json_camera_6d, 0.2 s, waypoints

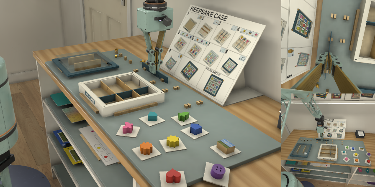R 56 -105 1402, 1 91 42, -88 21 -43, 2. Base. Camera 546, 0 -91 -43
{"arm": {"position": [0.056, -0.105, 1.402], "rotation": [0.477, 0.369, -0.798, -0.879, 0.210, -0.429], "gripper": 0.002}, "base": [0.000, 0.000, 0.000]}

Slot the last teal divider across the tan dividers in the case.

{"arm": {"position": [0.056, -0.105, 1.402], "rotation": [0.477, 0.369, -0.798, -0.879, 0.209, -0.429], "gripper": 0.000}, "base": [0.000, 0.000, 0.000]}
